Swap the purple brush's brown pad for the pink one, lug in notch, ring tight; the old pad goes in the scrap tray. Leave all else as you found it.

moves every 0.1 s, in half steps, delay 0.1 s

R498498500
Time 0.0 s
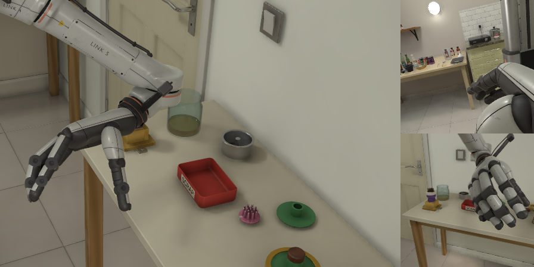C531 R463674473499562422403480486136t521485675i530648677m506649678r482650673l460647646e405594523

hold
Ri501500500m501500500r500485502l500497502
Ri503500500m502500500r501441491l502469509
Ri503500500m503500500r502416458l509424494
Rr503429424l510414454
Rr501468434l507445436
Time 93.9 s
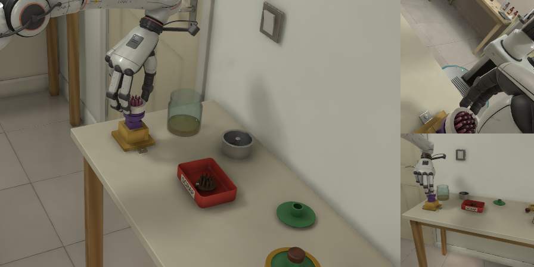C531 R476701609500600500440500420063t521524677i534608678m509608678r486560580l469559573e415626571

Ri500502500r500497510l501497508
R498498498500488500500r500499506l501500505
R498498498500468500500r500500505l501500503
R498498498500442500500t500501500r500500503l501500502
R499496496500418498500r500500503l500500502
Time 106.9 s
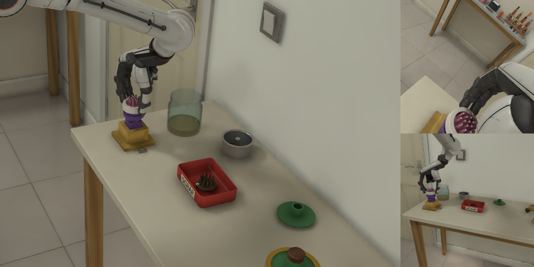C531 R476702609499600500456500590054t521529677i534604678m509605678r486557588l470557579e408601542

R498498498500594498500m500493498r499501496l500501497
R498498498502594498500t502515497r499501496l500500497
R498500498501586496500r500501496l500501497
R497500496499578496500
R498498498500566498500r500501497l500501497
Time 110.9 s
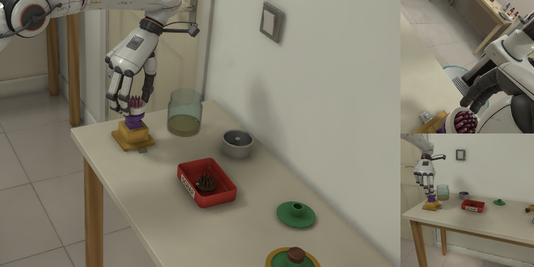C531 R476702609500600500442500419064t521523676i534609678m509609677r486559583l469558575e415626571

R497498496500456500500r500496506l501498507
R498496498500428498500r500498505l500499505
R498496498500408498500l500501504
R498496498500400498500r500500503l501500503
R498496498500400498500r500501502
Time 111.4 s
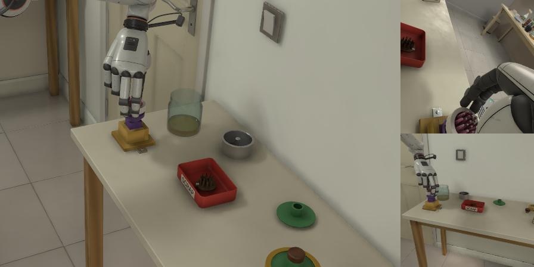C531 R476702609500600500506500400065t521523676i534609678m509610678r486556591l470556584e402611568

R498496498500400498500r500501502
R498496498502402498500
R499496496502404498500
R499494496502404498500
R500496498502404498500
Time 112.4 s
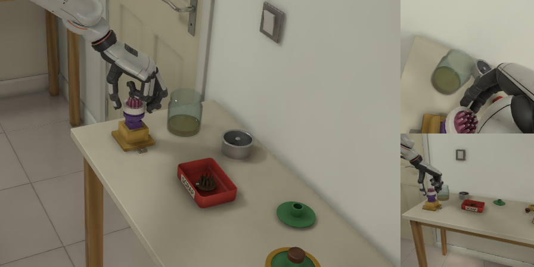C531 R475702609499600500598501521065t521523676i534609678m509610678r486557593l470555585e379585538

R502496498502456498500
R499496496504464499500
R501496496504468499500
R502498498502470500500
R500498498502472500500
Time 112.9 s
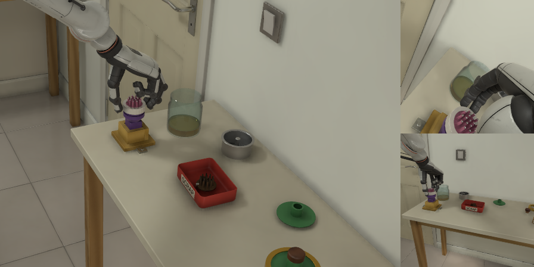C531 R476702609500600500585500553065t521523676i534609678m509610678r486557593l470555585e379585535

R500498498502472502500
R500496498502472502500
R500498500502472500500
R500498500502468500500
R500498498502466500500
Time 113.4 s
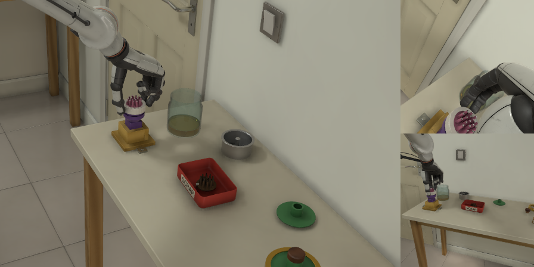C531 R476702609500600500567500574065t521523676i534609678m509610678r486557593l470555585e382585534

R500496498502460500500
R500496500502452502500
R500498500502442502500
R502498498502434500500
R499498496500424500500
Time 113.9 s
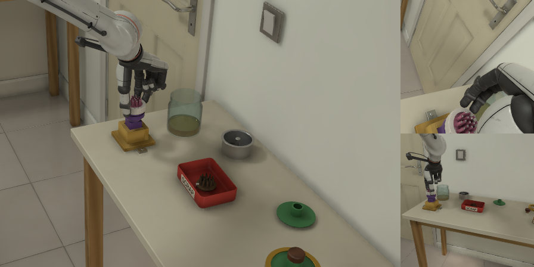C531 R476702609501600501524499597065t521523676i534609678m509610678r486557593l470555585e391589535

R500498498500414502500
R500500498500406502500
R499502496500404502500
R499502496498410502500t500505500i500494500m500496500
R499500496497426505500
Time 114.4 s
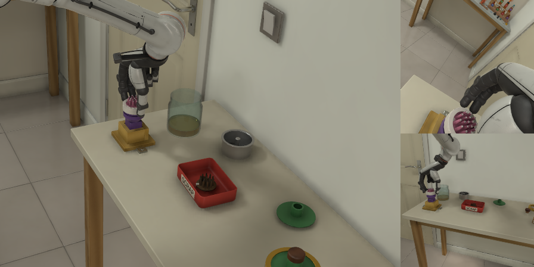C531 R476702609502600502442499581063t521524676i534608678m509609677r486557593l470555585e410603544

R498500498497446505500t500505500i500494500m500496500
R497500496496470503500t500499500i500499500m500496500
R497500496496488503500m500496501
R500500498498502502500m500496501
R500500498498520500500t500507499i499496499m500499499l500500499
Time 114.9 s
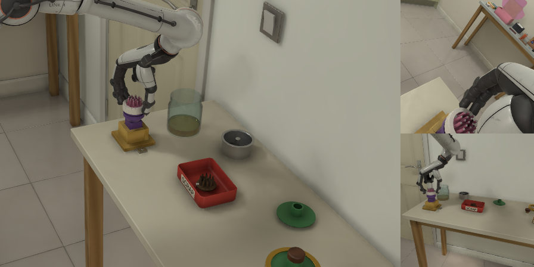C531 R476702609499600501423499564058t521525677i534605678m509603678r486557593l470555585e416610548

R499498496498540500500t501515498i499492499m500497498r500500496l500500497
R497498496500560500500t502520497i499490498m499493497l501500496
R499498496502580500500m499492498r500500496l501501496
R499498496500594498500t502518497i499489498m499491498r500500496l501501496
R498496498500598498500m500491498r500500496
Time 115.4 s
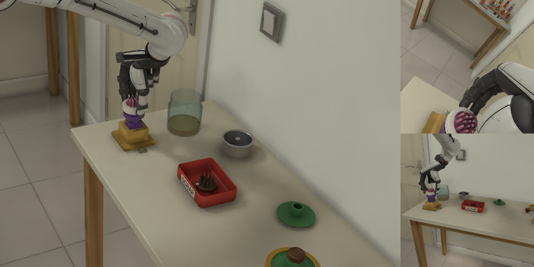C531 R476702609499600500473500596054t521528676i534603678m509603677r486557588l470556580e404597540

R498498498502596498500t502518497r499501496l500501497
R497498496502584498500r499501496l500501497
R497498496500574498500
R498498498499564496500r500501496l500501497
R498498498499554496500
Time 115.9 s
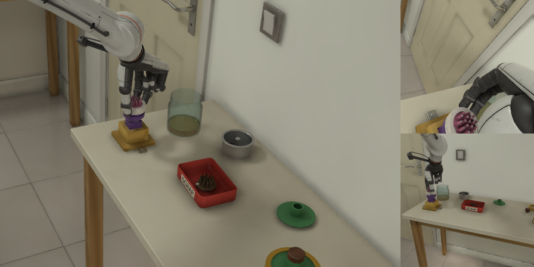C531 R476702609499600501547500588053t521528676i534603678m509602678r486558583l469558575e387587535

R497498496500544498500
R497498496498538498500r500502498l500501498
R498500498498534498500
R498500498498532498500
R497500496498530498500r499502499
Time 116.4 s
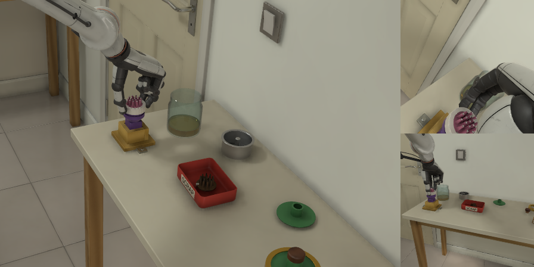C531 R476702609499600501575500566053t521528676i534603678m509603678r486560579l469559572e381585534

R497500496500528500500
R498500498500526500500
R500500498498526500500
R498500498498528500500
R497500496498534500500
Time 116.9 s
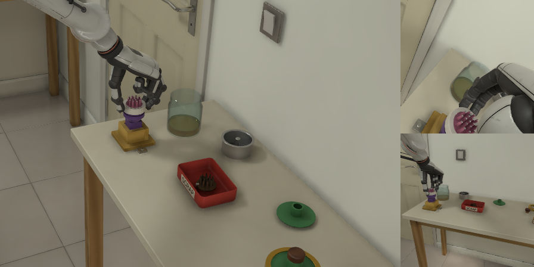C531 R476702609499600501590500544053t521528676i534603678m509603678r486561579l469559572e379585535

R499500496498538500500
R500500498498546500500
R498500498498558500500
R498500498498566498500
R500500498498578500500
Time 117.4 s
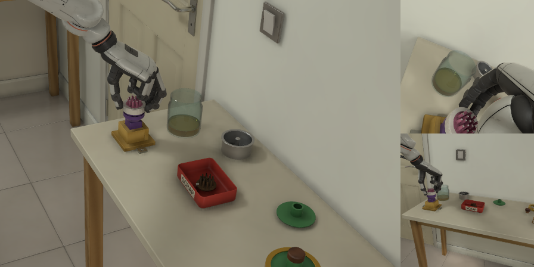C531 R476702609500600502600500498053t521528676i534603678m509602678r486561579l469559572e379586541

R500500498498590500500
R498500500498598502500t503519496m500493498
R498500500498598502500
R498500498496598503500
R498500498496600503500
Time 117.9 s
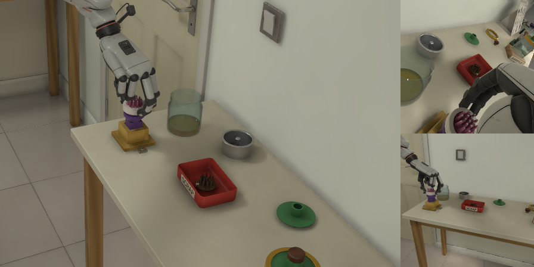C531 R476702609501600501561500421054t519527676i534602678m509602678r486561579l469559572e390597559

R498502498499590504500
R498500498501572504500t510520497m499492498
R498500500501550504500
R498502498501528504500t513520497i497491498
R496502499500514502500
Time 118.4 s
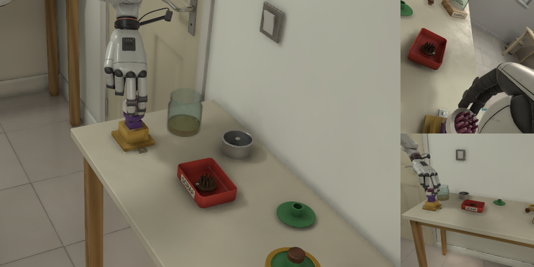C531 R476702609501600500510500400052t515528676i535601678m509603678r486561579l469559572e401610568

Rt515519497
hold
R500500498502504502500
hold
R500500498t513517497m499493498
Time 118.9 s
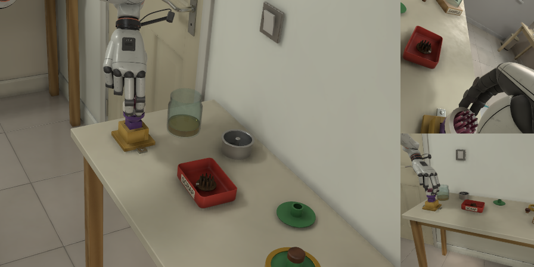C531 R476702609500600500508500400053t517528676i534602678m509603678r486561579l469559572e401610568

Rt506508499i499496499m500497499
R500500498500502500500t499500500i500501500m500501500
Rt500499500i500501500
R500498498500500500500t500499500i500502500m500502500
Rt501498500i500502500m500502500
R500496498502498502500t501496500i500504500m500504500
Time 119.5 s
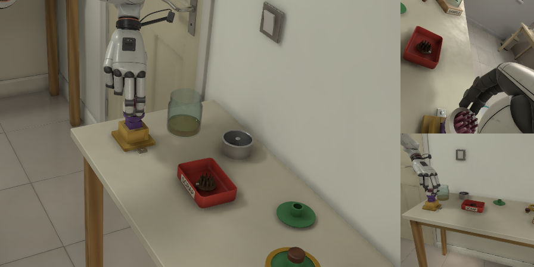C531 R476702609501600500508500400058t516526676i534605678m509605678r486561579l469559572e401610568

R500486498t503490500i500509500m500509500r500498506l501498505
R498470498t504491500i500511500m500511500r500498505l500498504
R493446495505500493500r500497510l501497508
R488424490512500482500t502498501i499504500r500499506l500499505
R477414479517500477500r500500505l501500504
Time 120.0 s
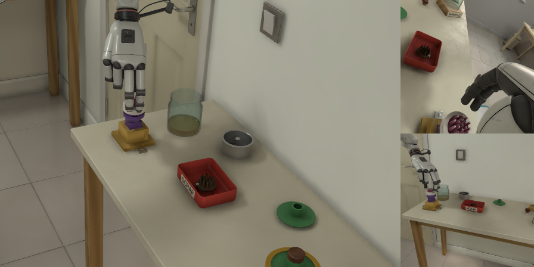C531 R475692609506600505509504401080t520516676i534617678m509617678r486558589l469556580e396603563

R468420472517500477500r500500503l501500502
R470440474514500482500r500500503l501500502
R479462481508500489500r500500503l500500502
R490482489505502495500r500499502l500500502
R495492497r500499502
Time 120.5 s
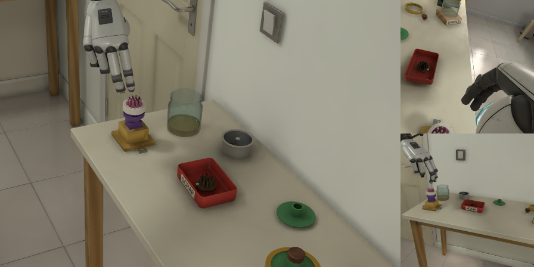C531 R470678604521596517511515402080t521516677i533617678m509617678r486558593l469556583e383590549

Rl501499501
Rl501499501
hold
hold
hold
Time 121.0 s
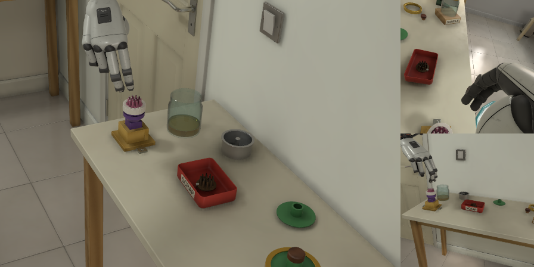C531 R470677605521596516510515402080t521516677i533617678m509617678r486557594l470555585e383590549

hold
hold
hold
hold
hold
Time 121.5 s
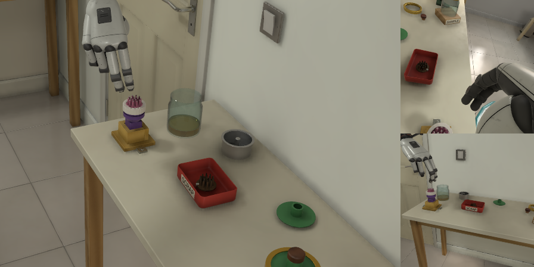C531 R470677605521596516510515402080t521516677i533617678m509617678r486557594l470555585e383590549

done
